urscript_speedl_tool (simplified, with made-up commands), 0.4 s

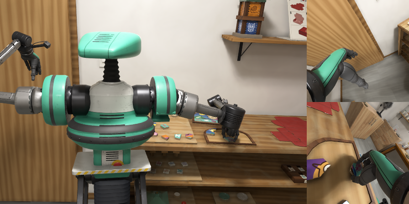R 453 655 1310, 3 100 -2, 75 -3 -66, 28, tips 15 17 124, 15 76 126, 7 45 62, -10 42 56, -22 42 51. L -580 353 1312, 0 100 1, 16 1 -99, 96, tips 15 12 123, 21 -106 124, 4 -106 125, -13 -107 122, -28 -104 102. Base. Camera 681, 2 33 94, 100 -5 0

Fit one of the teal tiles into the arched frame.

right: speedl(in_tool([0.000, 0.000, 0.004, 0.00, 0.00, 0.00]), a=5)
right: rq_move(187)
right: set_thumb([-0.001, -0.021, 0.003])
right: set_index([-0.001, 0.021, 0.003])
right: set_middle([0.000, 0.000, 0.000])
right: set_ring([0.000, 0.000, 0.000])
right: set_little([0.000, 0.000, 0.000])
left: speedl(in_tool([0.000, 0.000, 0.000, 0.00, 0.00, 0.00]), a=5)
left: rq_move(0)
left: set_thumb([0.000, 0.000, 0.000])
left: set_index([0.000, 0.000, 0.000])
left: set_middle([0.000, 0.000, 0.000])
left: set_ring([0.000, 0.000, 0.000])
left: set_little([0.000, 0.000, 0.000])
set_base([0.000, 0.000, 0.000])
